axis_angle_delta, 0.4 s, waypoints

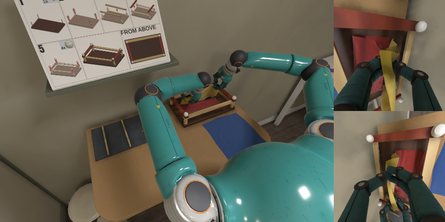R 613 -211 156, 45 1 -89, -89 -5 -45, 0, tips 0 -4 143, 12 2 144, -12 4 145. L 622 -54 100, 50 -5 -86, 86 5 50, 0, tips 0 10 143, 12 -2 145, -12 -2 145. Base. Camera -29 322 719, 68 -24 -69, -36 -93 -3

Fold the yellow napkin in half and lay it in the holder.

right position: 0.0 0.0 -0.3; rotation: -0.54 0.81 -0.20 4.9; thumb: 0.0 0.6 -0.2; index: 0.0 -0.5 -0.2; middle: 0.0 -0.7 -0.3
left position: 0.1 -0.1 -0.3; rotation: 0.38 0.93 0.00 0.5; thumb: 0.0 -0.7 -0.4; index: 0.0 0.6 -0.3; middle: 0.0 0.6 -0.3
base: 0.0 0.0 0.0
